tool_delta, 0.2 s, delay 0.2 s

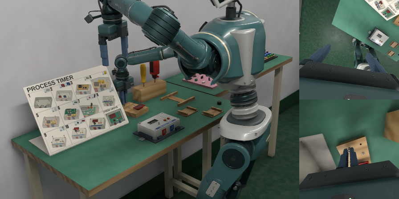R -164 765 1830, 0 100 0, 71 0 71, 7. L -134 380 1300, 0 100 0, 48 0 88, 110. Base. Camera 818, -2 38 92, 100 4 0

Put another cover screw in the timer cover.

R434506473500500500493 L500500500 B500500500
